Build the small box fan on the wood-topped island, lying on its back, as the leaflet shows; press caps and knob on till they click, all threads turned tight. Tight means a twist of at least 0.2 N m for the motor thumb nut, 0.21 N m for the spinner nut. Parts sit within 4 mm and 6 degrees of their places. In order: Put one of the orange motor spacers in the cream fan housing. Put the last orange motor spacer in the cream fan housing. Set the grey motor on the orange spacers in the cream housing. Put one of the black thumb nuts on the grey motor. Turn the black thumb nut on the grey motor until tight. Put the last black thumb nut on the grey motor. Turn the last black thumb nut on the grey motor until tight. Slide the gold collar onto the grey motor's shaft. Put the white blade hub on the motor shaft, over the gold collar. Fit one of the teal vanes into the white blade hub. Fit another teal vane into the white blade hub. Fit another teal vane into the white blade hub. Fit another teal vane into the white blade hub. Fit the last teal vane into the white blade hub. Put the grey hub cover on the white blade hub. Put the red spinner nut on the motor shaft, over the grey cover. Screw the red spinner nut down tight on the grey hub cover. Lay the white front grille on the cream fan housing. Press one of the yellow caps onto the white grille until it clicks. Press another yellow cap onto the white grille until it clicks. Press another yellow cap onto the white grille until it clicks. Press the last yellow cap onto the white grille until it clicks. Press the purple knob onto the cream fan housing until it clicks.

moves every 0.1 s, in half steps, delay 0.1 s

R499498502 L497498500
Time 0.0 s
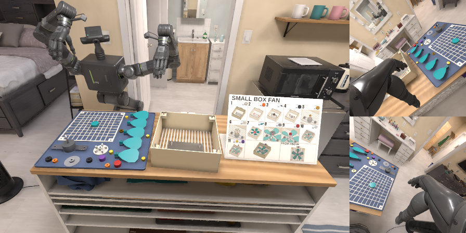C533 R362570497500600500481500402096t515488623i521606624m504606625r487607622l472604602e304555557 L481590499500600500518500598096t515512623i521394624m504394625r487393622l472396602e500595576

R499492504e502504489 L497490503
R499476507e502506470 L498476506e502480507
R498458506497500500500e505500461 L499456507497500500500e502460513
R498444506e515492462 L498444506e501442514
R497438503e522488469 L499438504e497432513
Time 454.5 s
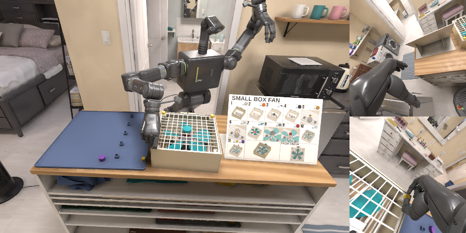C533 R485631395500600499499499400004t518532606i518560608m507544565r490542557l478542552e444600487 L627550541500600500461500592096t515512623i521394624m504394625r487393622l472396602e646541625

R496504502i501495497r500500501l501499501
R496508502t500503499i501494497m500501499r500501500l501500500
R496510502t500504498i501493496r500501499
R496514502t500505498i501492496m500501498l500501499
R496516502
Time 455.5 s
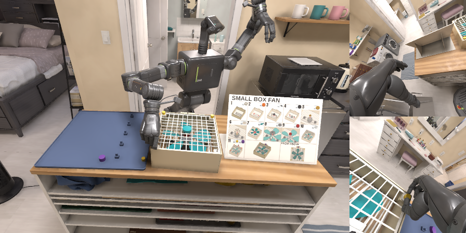C533 R485632395501600498499498400005t518533605i519560607m507545563r490543556l478542551e444600487 L627550541500600500461500592096t515512623i521394624m504394625r487393622l472396602e646541625

hold
hold
hold
hold
hold
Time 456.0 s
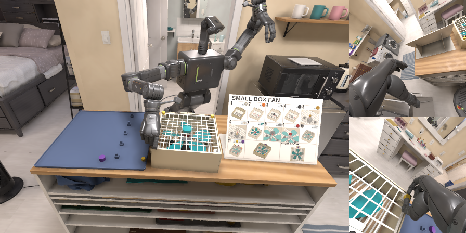C533 R485631395500600499499499400005t518532606i519560608m507545563r490543556l478542551e444600487 L627550541500600500461500592096t515512623i521394624m504394625r487393622l472396602e646541625

R499502502501500498500
R499500502
R499498502
R499496502
Rt500505497
Rt500503499i500494497
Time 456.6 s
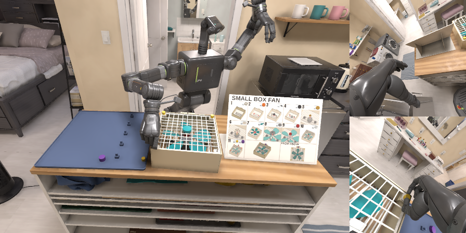C533 R485631395500600500499500400005t518532607i519560608m507545563r490543556l478542551e444600487 L627550540500600500461500592096t515512623i521394624m504394625r487393622l472396602e646541625

R497500503t500503498
Rt501504498i501493496
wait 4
R497500503i501494496
Rt500501499i500497498
Rt500499500i500501500
Ri500501500
Rt500497500i500502500
R496496502t500497500i500503500
R494482500t500495500i500505500m500500501
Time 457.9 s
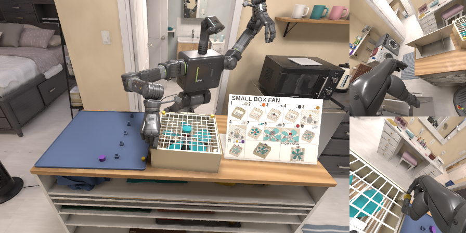C533 R485631395500600500499500400009t518530606i518562608m507545563r490543556l478542551e444600487 L627550541500600500461500592096t515512623i521394624m504394625r487393622l472396602e646541625

R490466502500498500500i499506499m500499505r500498504l500499501
R475468510500492500500t499498500m500498507r500499504l501498505
R454482519500486500500m500499508r500500505l500499504
R435512525500480500500r500499505l500499502
R425538528500478500500m500500504r500499505l501499504
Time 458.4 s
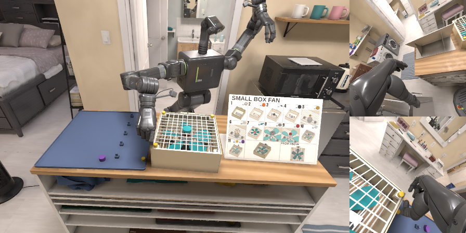C533 R478626398500600499507499400014t517526606i517568608m507544572r490541562l478540555e440600491 L627550541500600500461500592096t515512623i521394624m504394625r487393622l472396602e646541625

R441568522500482500500r500499503l501499504
R464584514500488500500r500500502
R486592507
R493586502l500500501
R499568502
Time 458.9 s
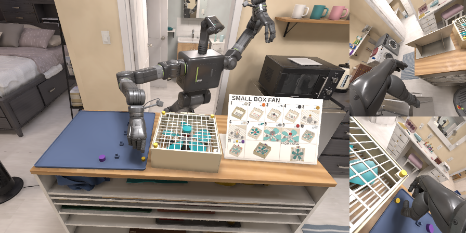C533 R470643401500600500517500401014t517526607i517568608m507543574r490541566l479539559e434603497 L627550541500600500461500592096t515512623i521394624m504394625r487393622l472396602e646541625

R496548502
R496526502
hold
hold
hold
R497508500
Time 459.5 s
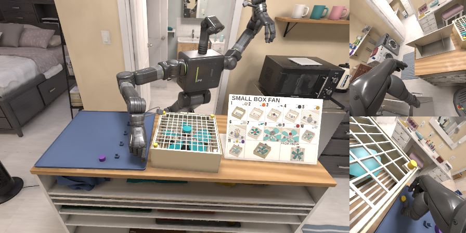C533 R470651401500600500516500401014t517526607i517568608m507543574r490541566l479539560e434605498 L627550541500600500461500592096t515512623i521394624m504394625r487393622l472396602e646541625

R497518500
R496526502
R496528502
R496526502
R499522502
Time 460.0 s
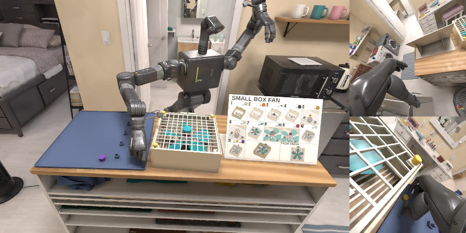C533 R470657401500600500516500401014t517526607i517568608m507543574r490541566l479539560e434606498 L627550541500600500461500592096t515512623i521394624m504394625r487393622l472396602e646541625

R499514502
hold
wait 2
Rt501505500i501495500
hold
Rt500504500i500495500
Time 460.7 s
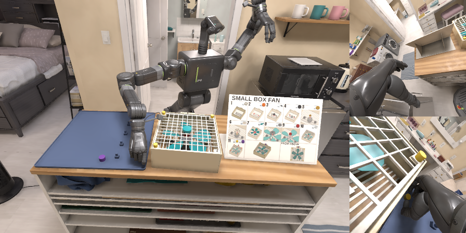C533 R470658401500600500516500401013t517527607i517567608m507543574r490541566l479539560e434606498 L627550541500600500461500592096t515512623i521394624m504394625r487393622l472396602e646541625

Ri500495500
Ri501495500
Rt500502500i501495500
Rt500499499i500499499
Rt501502498i500498498m500500499r500500499l500500499
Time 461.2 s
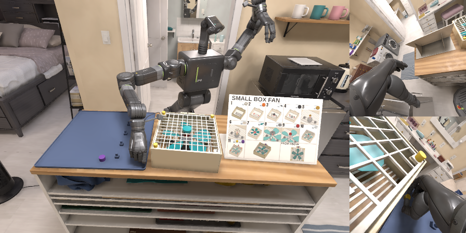C533 R470658401500600500516500401005t517531607i518560608m507543574r490541566l479539560e434606498 L627550541500600500461500592096t515512623i521394624m504394625r487393622l472396602e646541625

Rm500500497r500500497l501500497
Rt500504499i500497499
Ri501495499m500500497r500500497l501500497
Rt500504499i501494498m500500497r500500497
Rm500500497l500500498
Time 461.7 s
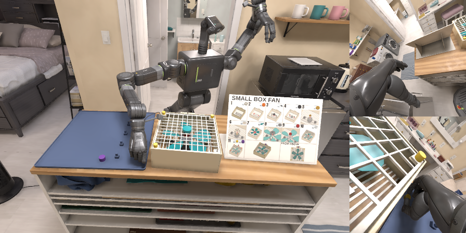C533 R470658401500600500516500401004t518532606i518560608m507543571r490541563l479539556e434606498 L627550541500600500461500592096t515512623i521394624m504394625r487393622l472396602e646541625

R497500500t500505498i501493497m500500497r500500497l500500498
R497488500t500506497m500500497l500501498
R497470500t500505497m500500497r500501497l500501498
R497440500t500503498i501496498m500500497
R497414503m500501498l500501499e506482490
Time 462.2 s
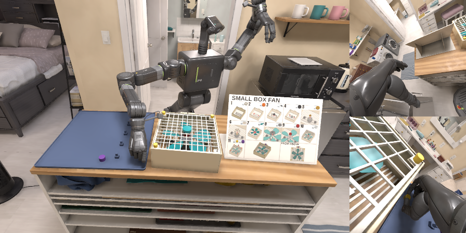C533 R470655401500600500516500401004t518532607i518559608m507544565r490541558l479540553e434605498 L627550540500600500461500592096t515512623i521394624m504394625r487393622l472396602e646541625

R502388501m500501500r499501499e512474484
R508378499r499501500
R531382495
R556402493
R590430488i501495497
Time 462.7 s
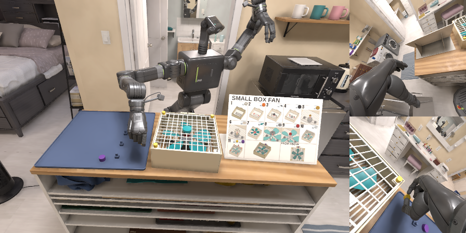C533 R474628400500600499516499401005t518532607i518559608m507545565r490542558l478541552e438600493 L627550541500600500461500592096t515512623i521394624m504394625r487393622l472396602e646541625

R614454485
R632476483i501496498
R638484483e589482435
R639490484i500496498e597480438
R636492484e600478444
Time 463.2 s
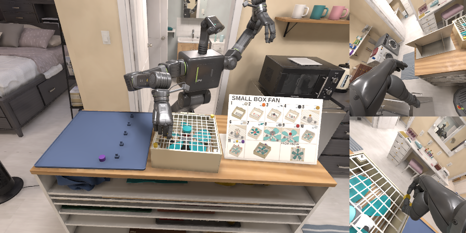C533 R500620396500600500516500401005t518532607i519559608m507545565r490542558l478541552e451597482 L627550540500600500461500592096t515512623i521394624m504394625r487393622l472396602e646541625

R639494484
R636494481
R629490483
R610504487
R583522493i501495497
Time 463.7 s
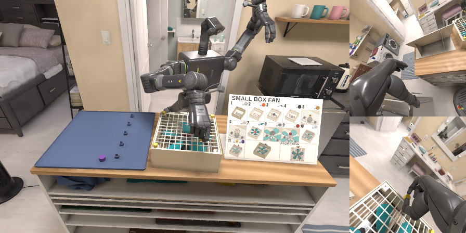C533 R537618391500600500516500401005t518532607i518560608m507545565r490542558l478541552e479593469 L627550540500600500461500592096t515512623i521394624m504394625r487393622l472396602e645542624

R558540495
R532544496
R515538498
R503522500
hold
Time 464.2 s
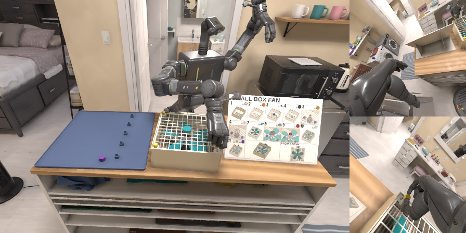C533 R548626390500600500516500401005t518532607i518560608m507545565r490542558l478541552e486596467 L627550540500600500461500592096t515512623i521394624m504394625r487393622l472396602e645542624

hold
hold
hold
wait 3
R495498503
hold
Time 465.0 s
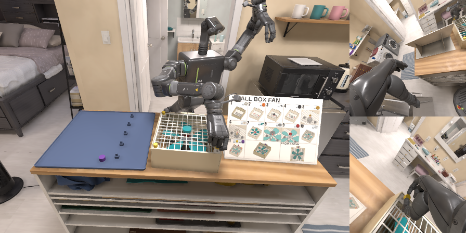C533 R548626389500600500516500401005t518532607i518560608m507545565r490542558l478541552e486596467 L627550541500600500461500592096t515512623i521394624m504394625r487393622l472396602e645542624

hold
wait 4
R499502502
R502502501
R504506501
R502508501
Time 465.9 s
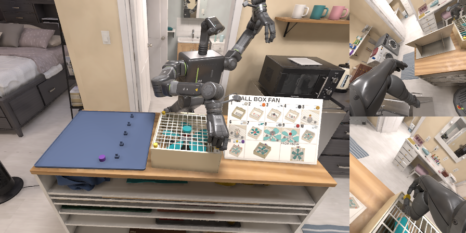C533 R548627390500600500516500401005t518532607i518560608m507545565r490542558l478541552e486596467 L627550541500600500461500592096t515512623i521394624m504394625r487393622l472396602e645542624

R499510502
R496510502e514500499
R495510503e510498501
R495510503
R497514503
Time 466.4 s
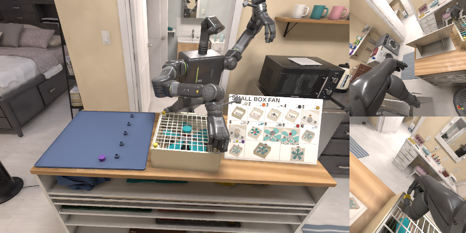C533 R549628389500600500516500401005t518532607i518560608m507545565r490542558l478541552e486597468 L627550541500600500461500592096t515512623i521394624m504394625r487393622l472396602e646541625

R499512502
R499508502
hold
hold
R496502502t499502499
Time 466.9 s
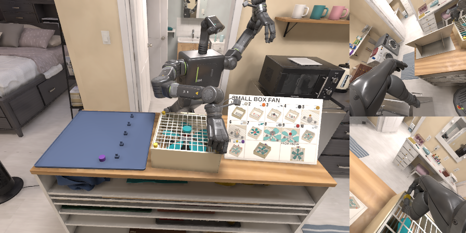C533 R549631390500600500516500401005t518532607i518560608m507545565r490542558l478541552e486598468 L627550541500600500461500592096t515512623i521394624m504394625r487393622l472396602e646541625

R496506502
R496510502
R497512503t500503498
R496516502t500504498i501494497m500500499r500501499l500501500
R497518500t500505498i501493497l500501499
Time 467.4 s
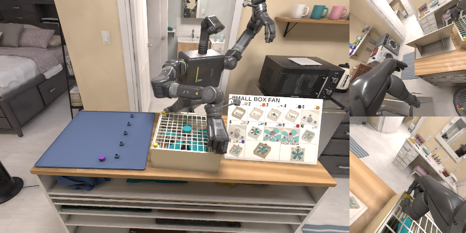C533 R549631390500600499516499401005t518532606i518560608m507545565r490542558l478541552e486598468 L627550541500600500461500592096t515512623i521394624m504394625r487393622l472396602e646541625

R497520500i502492497m500500498
R497522500t500506498i502491496r500500499
R497524500503500500500
R497502500500500500500
R497500500502500501500
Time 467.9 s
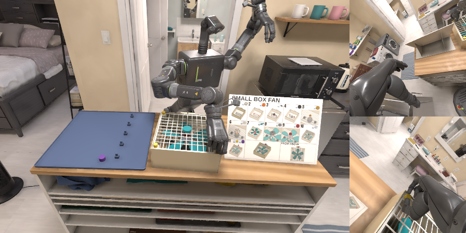C533 R549632390501600499516499401005t517533606i519560607m507545563r490543556l478542551e486599468 L627550541500600500461500592096t515512623i521394624m504394625r487393622l472396602e646541624

hold
hold
hold
hold
hold
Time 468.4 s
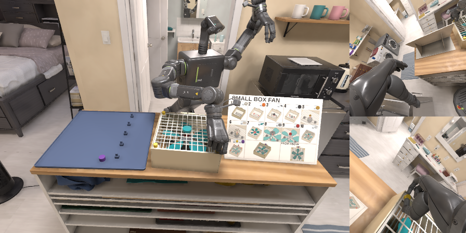C533 R549631390500600500516500401005t517532607i519559608m507545563r490543556l478542551e486598468 L627550541500600500461500592096t515512623i521394624m504394625r487393622l472396602e646541625

R499500502
R499498502
R499496502
hold
R497496503
R497500503
Rt501507496
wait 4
Rt501506497i501493496
Rt500502499i500497498
R497498503t500499500i500501500
hold
Rt500497500i500502500
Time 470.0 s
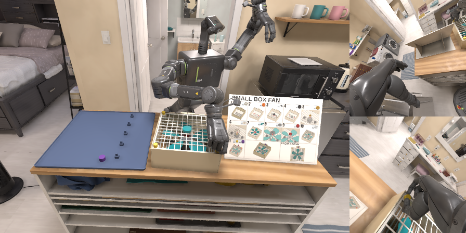C533 R549631390500600500516500401005t517532607i519560608m507545563r490543556l478542551e486598468 L627550541500600500461500592096t515512623i521394624m504394625r487393622l472396602e646541625

R496496502t500497500i500503500
R494482500t500495500i500506500m500500501r500500501l500500501
R489468501501502498500t499491500i498510499m500499506r500499502l501498503
R473464503501504498500t499493501m500498507r500498506l500499503
R449470506500506500500t500496500m499499507r500499504l501498505
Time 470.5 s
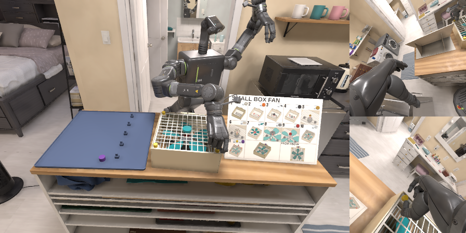C533 R547626390500600500515500401019t517522607i517570608m507543568r490541559l478540554e485596468 L627550541500600500461500592096t515512623i521394624m504394625r487393622l472396602e646541625

R416484508500508500500m499500505l500500503
R390494510500512500500t500500499i500501500m500501504r500500502l500500503
R369504510500516500500l500500502
R362506512500516500500r500500502e415504530
R356506512500516500500r500500502l501500501
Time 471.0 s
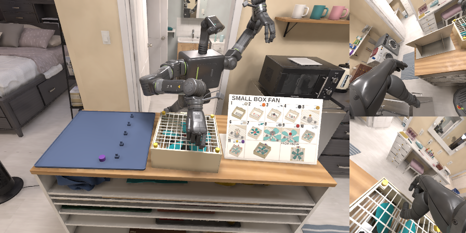C533 R522625392500600500505500400021t517522606i517572607m507544574r490541563l478540558e466597473 L627550541500600500461500592096t515512623i521394624m504394625r487393622l472396602e646541625

R358504514500516500500r500500502l501500501
R356506512501518498500
R356508512503518500500r500499501l500499501
R356512512502516501500
R359518512500516500500
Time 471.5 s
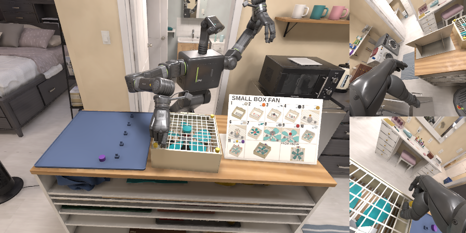C533 R491626395500600500492500400021t517522606i517572607m507544574r490540565l479539559e450599482 L627550541500600500461500592096t515512623i521394624m504394625r487393622l472396602e646541625

R362528512500516500500e450502542
R359536512500516500500
R362540512500516500500
R363540510500516500500
R365540512500516500500
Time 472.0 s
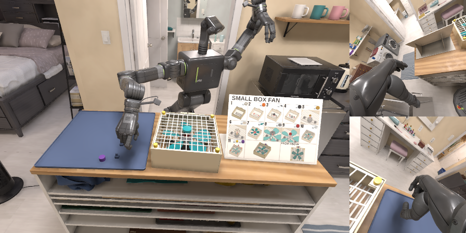C533 R458634398500600500479500402021t517522606i517572607m507544574r490540566l478539560e437601494 L627550541500600500461500592096t515512623i521394624m504394625r487393622l472396602e646541625

R366540513500516500500
R376536511500516500500
R391536508500514500500
R417538507500510500500
R442544505499506502500
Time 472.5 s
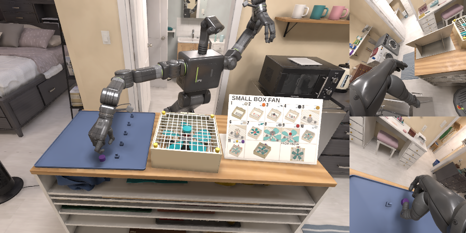C533 R429643400501600501467501406021t517522606i517572607m507544574r490540566l478539560e431602502 L627550541500600500461500592096t515512623i521394624m504394625r487393622l472396602e646541625

R468544504499504502500
R485538502
R496524502
hold
hold
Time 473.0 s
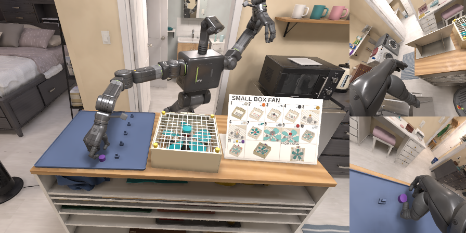C533 R424651401500600500465500406021t517522606i517572607m507544574r490540566l478539560e430604503 L627550541500600500461500592096t515512623i521394624m504394625r487393622l472396602e646542625

hold
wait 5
R498510499
R498518499
R497528500
R497528500
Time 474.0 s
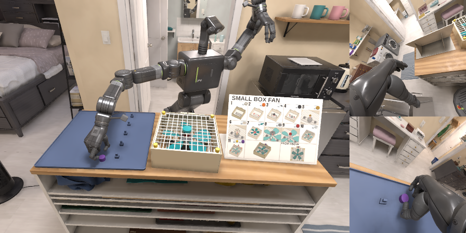C533 R424653401500600500465500406021t517522606i517572607m507544574r490540566l478539560e430604503 L627550541500600500461500592096t515512623i521394624m504394625r487393622l472396602e646542625

R497528500
R497522500
R497514500
hold
hold
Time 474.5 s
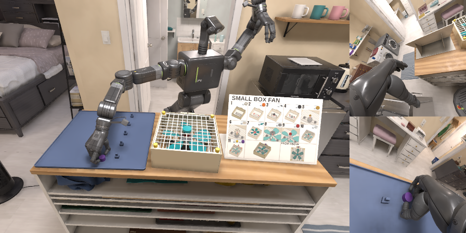C533 R424658400500600500465500406021t517522606i517572607m507544574r490540566l478539560e430605502 L627550541500600500461500592096t515512623i521394624m504394625r487393622l472396602e646541625

hold
Rt500505500i500495500
hold
Rt501504500i501495500
Ri501495500
Rt500501500i500495500
Rt500502500i500495500
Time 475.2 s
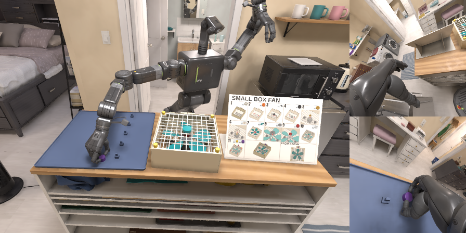C533 R424658400500600500465500406013t517526606i518566608m507544574r490540566l478539560e430605502 L627550541500600500461500592096t515512623i521394624m504394625r487393622l472396602e646542625

Rt500501499i500498499
Rt500505498i501495497m500500498r500501498l501501498
Rt501508496i502492495m500500497r500500497
Rm500500497r500500497l501500497
Rt501509496i502489495m500500497r500500497l501500497
Rm500500497r500500497
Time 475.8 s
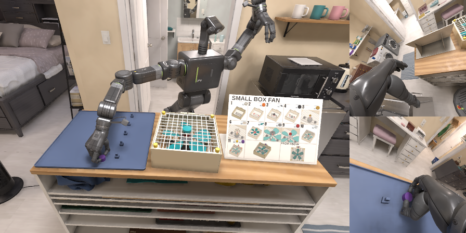C533 R424658400500600500465500406012t518527606i518565608m507544571r490540563l479539557e430605502 L627550541500600500461500592096t515512623i521394624m504394625r487393622l472396602e646541625

Rm500500497r500500497l500500498
Rm500500497r500500497l500500498
hold
R497500503t500509496m500500497r500501498l500501498
R500486503500498500500
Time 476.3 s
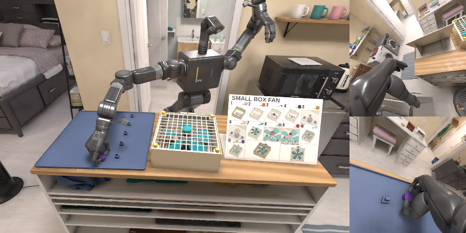C533 R424658400500600500465500406012t518527607i518565608m507544566r490540559l479540554e430605502 L627550541500600500461500592096t515512623i521394624m504394625r487393622l472396602e646541625

R503468505500496500500
R519448514500490500500m500501498r500501499l500501499
R539436529500482500500
R568434549498468499500
R592440565501456498500r499501499l500501499
